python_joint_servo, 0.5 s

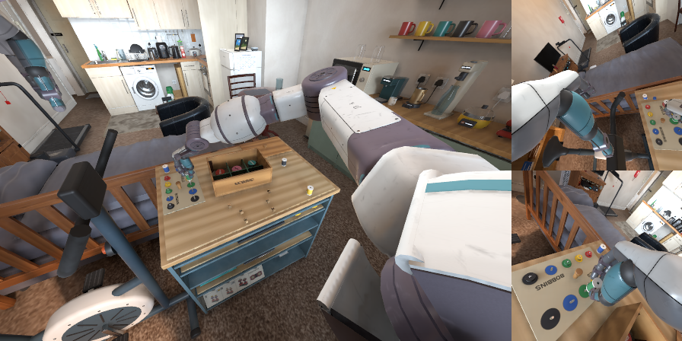R joints 120 52 -116 94 63 -40 51, 830 -287 92, -1 0 -100, 99 15 -1, 18, tips 22 38 153, 34 76 154, 9 77 154. L joints 108 10 -47 83 41 -109 47, 832 -42 490, 0 0 -100, -100 0 0, 119, tips 22 14 152, 30 -130 154, 6 -130 154. Torso joints 470. Camera 180 -62 620, 52 -56 -64, -73 -68 0
right.servo_j([2.103, 0.905, -2.028, 1.643, 1.102, -0.703, 0.882])
right.gripper.move(0.018)
right.move_thumb(0.022, 0.038, 0.153)
right.move_index(0.034, 0.076, 0.154)
right.move_middle(0.009, 0.077, 0.154)
left.servo_j([1.891, 0.183, -0.815, 1.443, 0.711, -1.901, 0.813])
left.gripper.move(0.119)
left.move_thumb(0.022, 0.014, 0.152)
left.move_index(0.030, -0.130, 0.154)
left.move_middle(0.006, -0.130, 0.154)
torso.move(0.470)

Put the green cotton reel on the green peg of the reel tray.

right.servo_j([2.089, 0.902, -2.026, 1.641, 1.073, -0.704, 0.907])
right.gripper.move(0.004)
right.move_thumb(0.022, 0.046, 0.151)
right.move_index(0.033, 0.072, 0.153)
right.move_middle(0.009, 0.072, 0.153)
left.servo_j([1.888, 0.185, -0.815, 1.445, 0.711, -1.900, 0.814])
torso.move(0.471)
